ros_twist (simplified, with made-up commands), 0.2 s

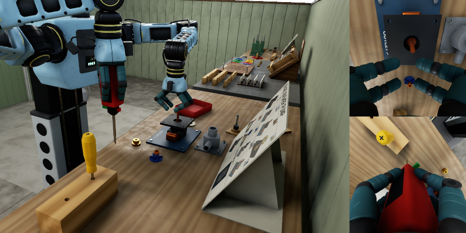R 378 -270 1122, -1 3 -100, -71 71 3, 17, tips 19 -16 129, 19 17 130, -19 18 130, -19 -17 130. L 406 46 969, 0 -1 -100, 100 0 0, 20, tips 19 18 109, 19 -18 109, -19 -18 109, -19 18 109. Base. Camera 758 -763 1326, -36 85 -39, 91 41 5

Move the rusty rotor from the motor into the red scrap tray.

right_twist: {linear: {x: 0.000, y: 0.000, z: 0.000}, angular: {x: 0.00, y: 0.00, z: 0.00}}
right_gripper: {position: 0.002}
right_thumb: {thumb_x: 0.000, thumb_y: 0.000, thumb_z: 0.000}
right_index: {index_x: 0.000, index_y: 0.000, index_z: 0.000}
right_middle: {middle_x: 0.000, middle_y: 0.000, middle_z: 0.000}
right_ring: {ring_x: 0.000, ring_y: 0.000, ring_z: 0.000}
left_twist: {linear: {x: 0.020, y: 0.023, z: -0.008}, angular: {x: 0.00, y: 0.00, z: 0.00}}
left_gripper: {position: 0.019}
left_thumb: {thumb_x: 0.000, thumb_y: 0.000, thumb_z: 0.000}
left_index: {index_x: 0.000, index_y: 0.000, index_z: 0.000}
left_middle: {middle_x: 0.000, middle_y: 0.000, middle_z: 0.000}
left_ring: {ring_x: 0.000, ring_y: 0.000, ring_z: 0.000}
cmd_vel: {linear: {x: 0.000, y: 0.000}, angular: {z: 0.00}}
